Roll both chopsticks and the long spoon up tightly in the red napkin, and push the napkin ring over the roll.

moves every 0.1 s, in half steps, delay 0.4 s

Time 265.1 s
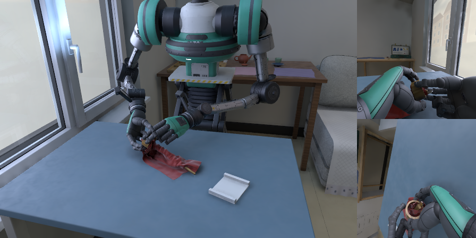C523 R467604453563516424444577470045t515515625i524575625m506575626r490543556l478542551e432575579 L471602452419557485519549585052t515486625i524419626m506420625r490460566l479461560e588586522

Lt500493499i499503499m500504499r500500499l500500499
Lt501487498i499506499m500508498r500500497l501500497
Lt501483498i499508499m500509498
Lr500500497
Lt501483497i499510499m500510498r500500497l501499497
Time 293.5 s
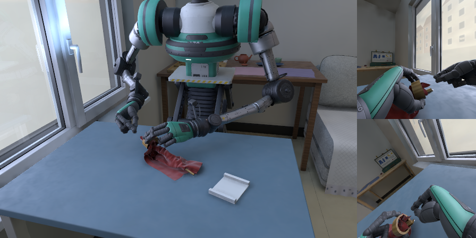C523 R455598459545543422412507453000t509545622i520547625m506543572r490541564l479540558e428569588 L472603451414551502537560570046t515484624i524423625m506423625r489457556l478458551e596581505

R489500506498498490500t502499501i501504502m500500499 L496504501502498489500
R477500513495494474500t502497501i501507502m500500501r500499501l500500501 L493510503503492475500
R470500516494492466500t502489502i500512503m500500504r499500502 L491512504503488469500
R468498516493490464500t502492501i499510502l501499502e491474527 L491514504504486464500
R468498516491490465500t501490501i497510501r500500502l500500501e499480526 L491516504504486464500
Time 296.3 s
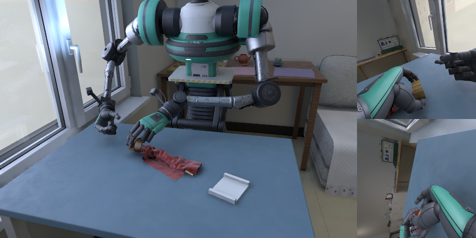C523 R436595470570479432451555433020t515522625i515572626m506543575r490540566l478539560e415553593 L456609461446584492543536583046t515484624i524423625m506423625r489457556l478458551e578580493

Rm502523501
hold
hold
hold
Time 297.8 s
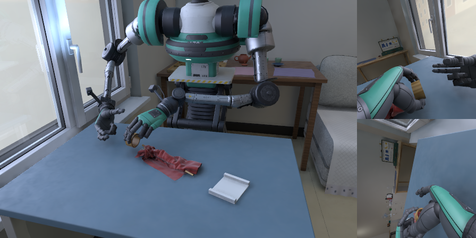C523 R436595470570479432451555433092t515494624i524600625m506602625r490540566l478539560e415553593 L454603461442580487540543581046t515484624i524423625m506423625r489457556l478458551e578581495

R532506482t500503500i500497500r499500500l501500500 Lt501482497i500508499m500508499
R530506484i500499500m500499500
R518502491t500507500i500497500m500497500r500500499l500500499
R506500498t499499500i500499500r501500500l500500501
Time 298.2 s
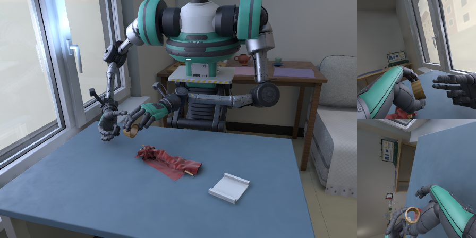C523 R441596467570479432451555433084t515498624i524596625m506598625r490540566l478539560e417557591 L454595461432569475531558575046t515484624i524423625m506423625r489457556l478458551e580582499

Ri500499500l500500501
R500500500r500500501l500500501
R501500497t500501500i500498500m500497500
R511502494t500503500i500499500m500498500l500500499
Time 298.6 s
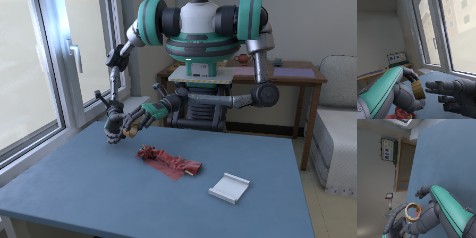C523 R446597465570479432451555433075t515504625i524593626m506595625r490540565l479539559e419560590 L454595461432568475531559575046t515484624i524423625m506423625r489457556l478458551e580582499

R520502490t500501500i500499500m500498500
R523502487
R521502488t500505500i500497500m500497500r500500499
R514502492t500501500i500499500m500498500r499500500
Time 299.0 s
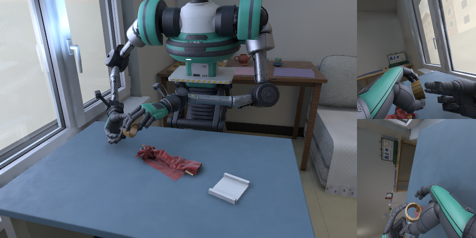C523 R447597464570479432451555433074t515502625i524591626m506592625r490540566l478539560e419561590 L454595461432568475531559575046t515484624i524423625m506423625r489457556l478458551e580582499

Rt500502500i500499500r499500500
Rt500507500i500496500m500495500r500500498l501500499
Rt500501500i500499500m500499500r501500500l501500500
Ri500499500m500498500
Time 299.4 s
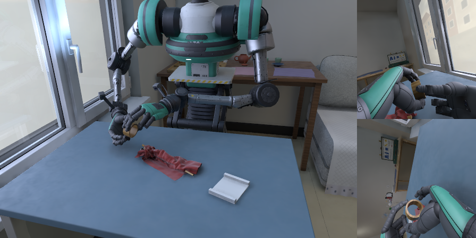C523 R451598462570479432451555433069t515505625i524589626m506589625r490540566l478539559e421564588 L454595461432568475531559575046t515484624i524423625m506423625r489457556l478458551e580582499

Rt500503500i500496500m500495500r500500501l500500501
Rt500503500i500496500m500495500
Ri500496500m500495500
Rt500503500i500496500m500495500
Rt500503500i500496500m500495500
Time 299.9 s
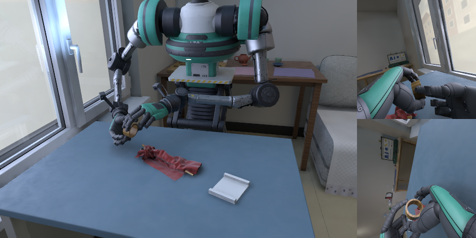C523 R451598462570479432451555433065t515507625i524588626m506587625r490540566l479539559e421564588 L454595461432568475531559575046t515484624i524423625m506423625r489457556l478458551e580582499

Ri500495500m500495500
Rt500503500i500495500m501500500
Rt500503500i500495500m500501500
Rt500504500i500499500
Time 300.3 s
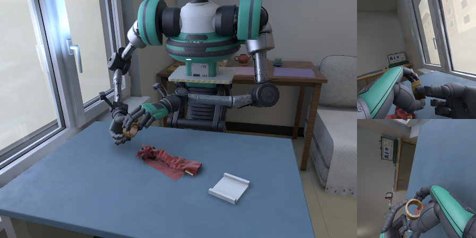C523 R451598462570479432451555433055t515511625i524582626m506580625r490540566l479539560e421564588 L454595461432568475531559575046t515484624i524423625m506423625r489457556l478458551e580582499

Rt500505500
hold
Rt500503499i500496499m500498499
Rt501509498i499492499m500494499r500500498l500500498
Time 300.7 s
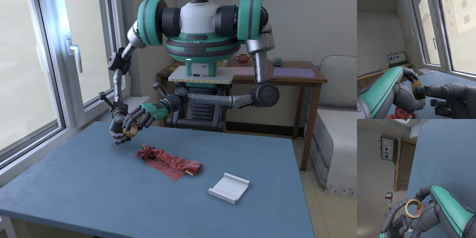C523 R451598462570479432451555433049t515516625i524579626m506580625r490540566l479539560e421564588 L454595461432568475531559575046t515484624i524423625m506423625r489457556l478458551e580582499

Rt501515497i499489498m500491498r500500497l501500497
Rt501516497
Rt501517497i499489498m500492498r500500497l501501497
Ri499489499r500500497 Lt502482497m499509498
Rl500500498
Rt502517497r500500497l500500498
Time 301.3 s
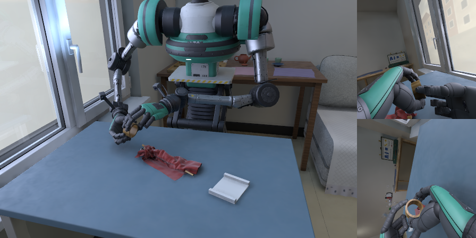C523 R451598462570479432451555433045t515517624i524578625m506578625r490540563l479539557e421564588 L454595461432568475531559575046t515484624i524423625m506423625r489457556l478458551e580582499

hold
Rr500501497l500501498 Lt501486498i499506499m500506498
Lt500495500i500502500m500502500
Lt500501500i500499500m500499500
Rr500501498l500501498 Lt500501500i500499500m500499500
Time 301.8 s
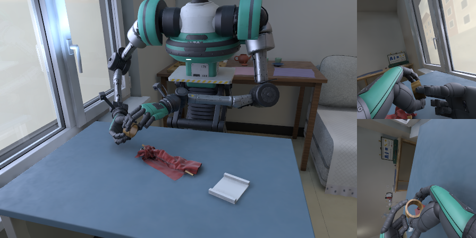C523 R451598462570479432451555433045t515517624i524578626m506577625r490540559l479540554e421564588 L454595461432568475531559575046t516484624i524423625m506423625r489457556l478458551e580582499

Lt500502500i500498500m500498500
Lt500502500i500498500m500498500
Rr499502499 Lt500505500i500494500m500494500r500501501l500501501
Lt499509500i500491500m500491500r500500503
Lt499507500r500501504l501502505
Lr500500505l501501504
Lr500502506l501502504
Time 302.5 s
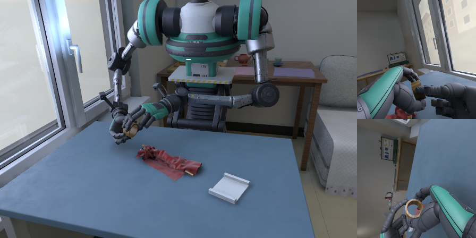C523 R451598462570479432451555433045t515517624i524578626m506577625r490542556l478541551e421564588 L454595461432568475531559575052t516487624i524420625m506420626r489457556l478458551e580582499

Lr500500503l500501505
L503496501r500500502
L517486504r500500502
L533476507r500501503
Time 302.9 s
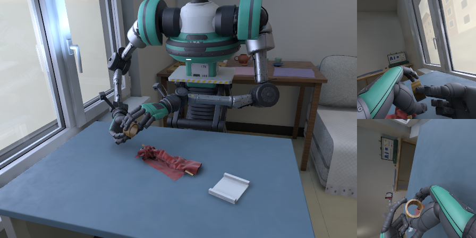C523 R451598462570479432451555433045t515517624i524578626m506577625r490543556l478541551e421564588 L454595461432568475531559575068t515495625i524412625m506412626r490458561l478460555e580582499

L544470503r500501501
L547468493503498497500t500502500i499497500m500497500r500501501
L548472474511494485500t500503500l501500500e530476461
L551478453522490473500e515466439
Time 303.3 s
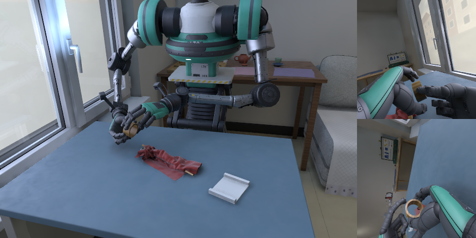C523 R451598462570479432451555433045t515517624i524578626m506577625r490543556l478541551e421564588 L456593461432568475531559575068t515495624i524412625m506412626r490459565l478461559e583582499

L556480438529488463500t500505500i500496500m500495500e505460434
L559480431530486461500t500503500i500497500m500497500e497458435
L559478429530486461500t500506500i500494500m500494500
L561480428533486462500t500502500i500497500m500497500
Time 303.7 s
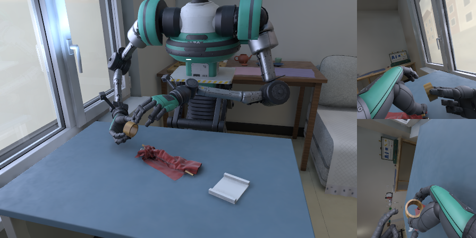C523 R451598462570479432451555433045t515517624i524578626m506577625r490543556l478541551e421564588 L467587458438575477533552579073t515497624i523409625m506409626r490460566l478461560e590577492

L561480428533486462500t500506500i500493500m500493500
L556482434529488463500
L534488459518492478500
L510494488
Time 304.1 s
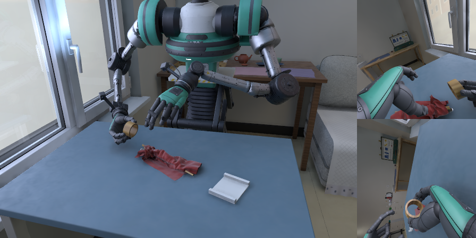C523 R451598462570479432451555433045t515517624i524578626m506577625r490543556l478541551e421564588 L480584443463593491535523591083t515502625i523404625m506404626r490460566l479461560e588568479

L501498502501500497500
hold
hold
hold
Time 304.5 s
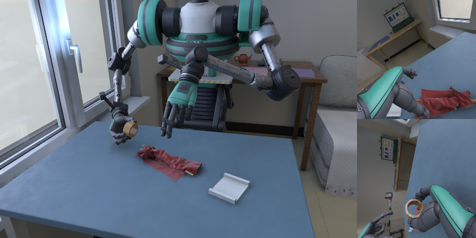C523 R451598461570479432451555433045t515517624i524578626m506577625r490543556l478541551e421564588 L491581432483598505530500595093t515507624i523399625m506399626r490460566l479461560e585563473

R497500497
R487502488501504504500 L500500500
R476504475505506509500
R465504464508508516500
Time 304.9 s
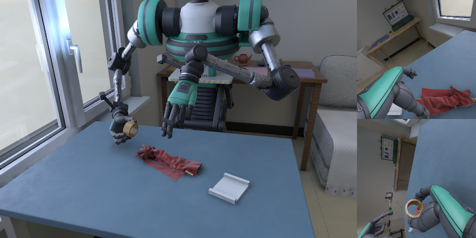C523 R451598462570479432451555433045t515517624i524578626m506577625r490543556l478541551e421564588 L491581432484598506530500595094t515507624i523399625m506399626r490460566l479461560e585563472

R458508456512508521500
R452510452516506526500
R449508449519502529500e463482452
R448506451521498533500e467482453
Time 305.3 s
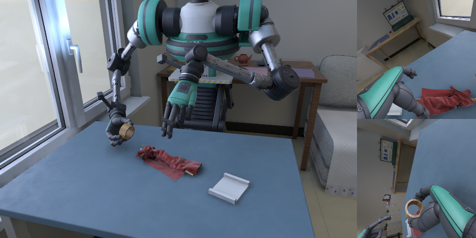C523 R446599457568486428445554437045t515517624i524577626m506577625r490543556l478541551e420564585 L491581432484598506530500595094t515507624i523399625m506399626r490460566l479461560e585563472

R453506454522492536500e472484453
R457502460522490536500e482490458
R464502467520486537500e494502462
R469498469519482540500e507514461
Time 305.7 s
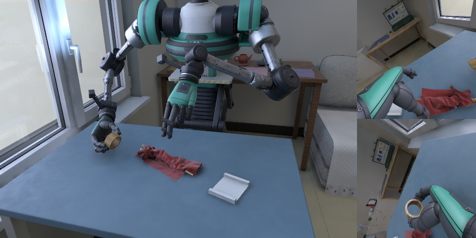C523 R435602446568510427433549444045t515517624i524577626m506577625r490543556l478541551e413561575 L490581432484598506530500595094t515507624i523399625m506399626r490460566l479461560e585563472

R472496470521476545500e516524458
R472490472521468550500e520526450
R478486474517462551500e519522448
R486482480513460551500e515514449
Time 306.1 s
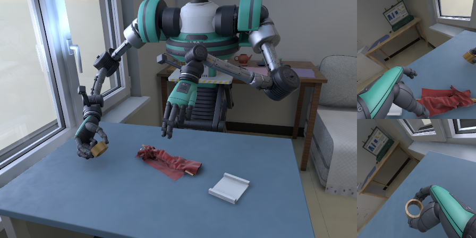C523 R427604439568539438427538443045t515517624i524577626m506577625r490543556l478541551e411561566 L490581432484598506530500595094t515507624i523399625m506399626r490460566l479461560e585563472

R492478486508458548500e509506456
R496474491503456542500e504500464
R500472494500458534500e502498471
R500472496498464529500e499496479
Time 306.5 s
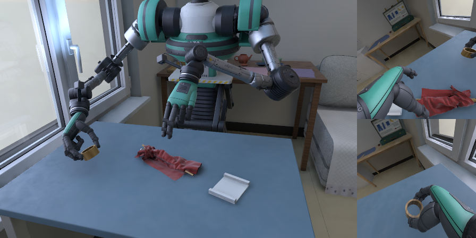C523 R422602434561570463434520428045t515517624i524577626m506577625r490543556l478541551e415565555 L490581432484598506530500595094t515507624i523399625m506399626r490460566l479461560e585563472

R504474499496468523500e498496484
R504478500496474517500e498496490
R504482500498480511500e499496492
R503490501498488507500e500498494
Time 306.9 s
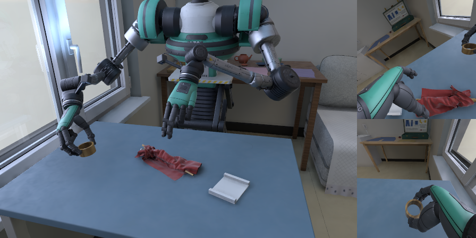C523 R421597433549585481455506411045t515517624i524577626m506577625r490543556l478541551e415565549 L491581432484598506530500595094t515507624i523399625m506399626r490460566l479461560e585563472

R501496502499494503500
R500498500
hold
hold
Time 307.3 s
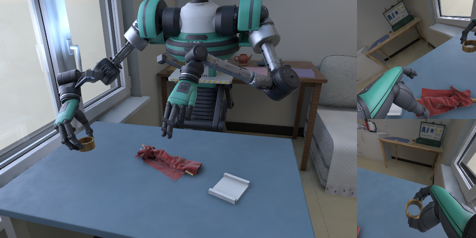C523 R422593433543589486469500405045t515517624i524577626m506577625r490543556l478541551e415564547 L491581432483598506530500595094t515507624i523399625m506399626r490460566l479461560e585563472

R500502500
R500522500
R501546502
R501558502
R500558500500502500500
